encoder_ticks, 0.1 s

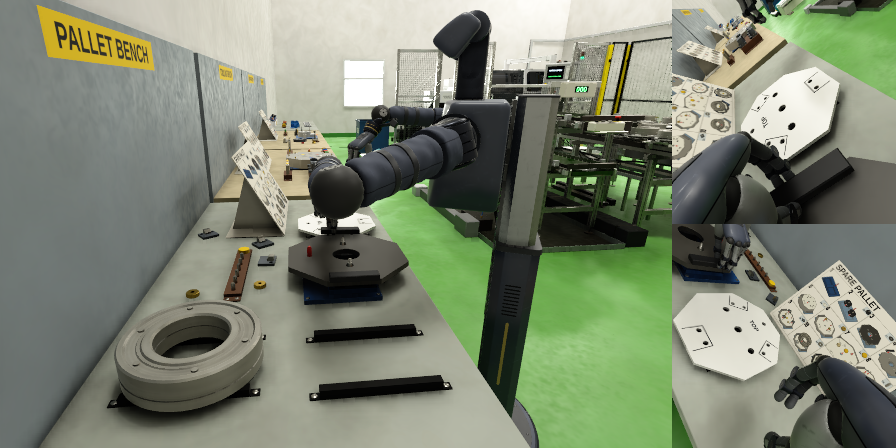R joints 89 85 -84 117 108 -60 -27, 440 -310 172, 0 0 -100, 57 82 0, 33, tips 15 23 124, 23 71 126, 6 71 125, -10 40 66, -22 40 60. L joints 72 64 -85 133 72 -49 8, 386 124 78, -1 -3 -100, -45 89 -2, 20, tips 15 -29 124, 23 -63 125, 6 -64 125, -10 -43 56, -22 -42 51. Torso joints 692. Base. Camera -13 1141 463, 34 -88 -32, -93 -36 0
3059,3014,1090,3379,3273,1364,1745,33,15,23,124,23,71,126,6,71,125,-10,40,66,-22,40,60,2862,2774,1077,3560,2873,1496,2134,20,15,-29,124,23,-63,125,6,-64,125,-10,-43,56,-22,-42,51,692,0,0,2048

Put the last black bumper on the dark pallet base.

3059,3013,1089,3379,3273,1364,1745,33,15,23,124,23,71,126,6,70,125,-10,40,66,-21,40,59,2861,2776,1077,3553,2882,1500,2120,5,20,-66,106,20,-43,117,6,-45,116,-11,-43,56,-21,-41,51,692,0,0,2048
